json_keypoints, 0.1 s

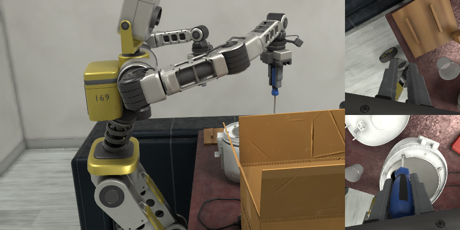R 515 23 328, -1 3 -100, 43 -90 -3, 24. L 291 391 243, -1 0 -100, 69 -73 0, 15. Base. Camera 128 -1618 817, 1 94 -33, 100 -4 -7
{"right": {"points": [515.4, 20.0, 448.4, 505.1, 43.2, 329.1, 524.0, 3.5, 327.8]}, "left": {"points": [291.5, 390.7, 362.9, 302.5, 378.1, 242.8, 278.8, 403.1, 243.0]}, "base": [0.0, 0.0, 0.000]}

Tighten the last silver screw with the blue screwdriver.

{"right": {"points": [514.9, 17.8, 447.4, 509.8, 30.2, 327.7, 518.3, 12.1, 327.2]}, "left": {"points": [291.2, 390.7, 362.9, 302.2, 378.0, 242.8, 278.4, 403.0, 243.0]}}
